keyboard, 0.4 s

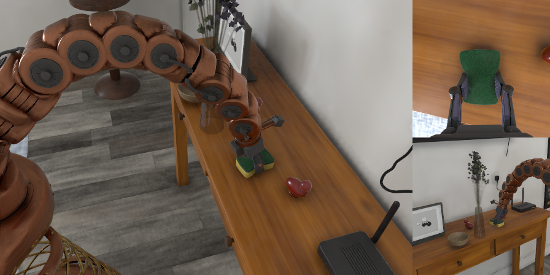R 142 770 711, 23 95 20, 50 6 -86, 45. Camera 793, 1 69 72, 100 -1 0

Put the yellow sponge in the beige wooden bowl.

> a38 w20 x3
